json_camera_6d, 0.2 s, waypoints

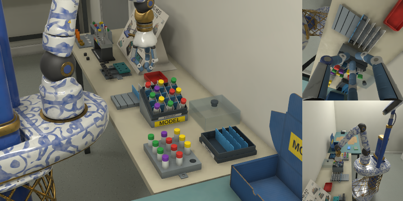R -21 -127 1632, 2 89 46, 94 -17 29, 16, tips 0 -17 146, 14 8 147, -13 8 147. Base. Camera 818, -2 -88 -47
{"arm": {"position": [-0.021, -0.127, 1.632], "rotation": [-0.337, -0.426, 0.840, 0.941, -0.169, 0.292], "gripper": 0.016, "thumb": [0.000, -0.017, 0.146], "index": [0.014, 0.008, 0.147], "middle": [-0.013, 0.008, 0.147]}, "base": [0.000, 0.000, 0.000]}

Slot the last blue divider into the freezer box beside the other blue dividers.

{"arm": {"position": [-0.045, -0.115, 1.672], "rotation": [-0.338, -0.433, 0.836, 0.941, -0.167, 0.294], "gripper": 0.016, "thumb": [0.000, -0.017, 0.146], "index": [0.014, 0.008, 0.146], "middle": [-0.013, 0.008, 0.146]}, "base": [0.000, 0.000, 0.000]}
